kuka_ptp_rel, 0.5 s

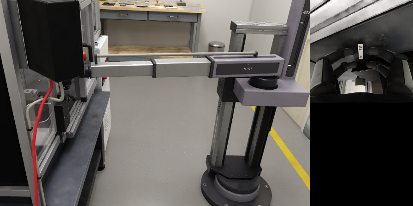R joints 80 272 277 -12 -70 -58, 196 -1103 109, -14 -36 -92, 94 -34 0, 22, tips 18 -19 130, 18 19 131, -18 19 131, -18 -19 131. Torso joints 621. Camera 1475 -646 805, -89 3 -45, 2 100 4

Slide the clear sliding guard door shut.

PTP_REL {A1 -0.01, A2 -0.1, A3 -0.2, A4 -0.16, A5 0.20, A6 0.07}
GRIP(22.0)
SET_torso({t1 48.8})
